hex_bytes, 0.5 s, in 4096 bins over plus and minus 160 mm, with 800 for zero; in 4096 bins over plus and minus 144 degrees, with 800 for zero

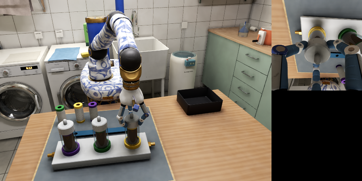R -24 483 655, 0 100 0, -94 -1 33, 50, tips 0 -31 145, 29 17 146, -31 16 146. Base. Camera 1507, -1 47 88, 100 2 0

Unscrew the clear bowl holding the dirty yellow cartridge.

7E881B7F77FB8034A4C118008008008008008008088107FA800800800
